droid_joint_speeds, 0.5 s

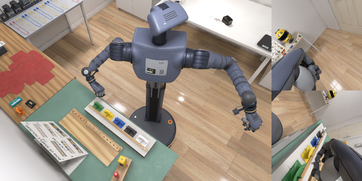R joints -55 12 47 105 -85 78 45, 118 -416 165, 41 -4 -91, 29 95 9, 0, tips 17 36 106, 19 52 108, 6 44 71, -10 41 63, -21 40 57. L joints -44 42 53 125 40 -75 36, 301 566 343, 1 0 -100, -75 -67 0, 0, tips 21 -44 80, 18 -47 124, 6 -44 74, -10 -40 66, -22 -38 60. Torso joints 941. Base. Camera 836 36 1444, -53 -12 -84, -17 98 -3

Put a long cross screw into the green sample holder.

[0.35, -0.07, -0.10, -0.61, -0.03, -0.20, -0.17, 1.00, 0.000, 0.000, 0.000, 0.000, 0.000, 0.000, 0.000, 0.000, 0.000, 0.000, 0.000, 0.000, 0.000, 0.000, 0.000, -0.01, -0.01, 0.01, 0.00, 0.01, 0.01, -0.01, 1.00, 0.000, 0.000, 0.000, 0.000, 0.000, 0.000, 0.000, 0.000, 0.000, 0.000, 0.000, 0.000, 0.000, 0.000, 0.000, 0.001, 0.000, 0.000, 0.000]
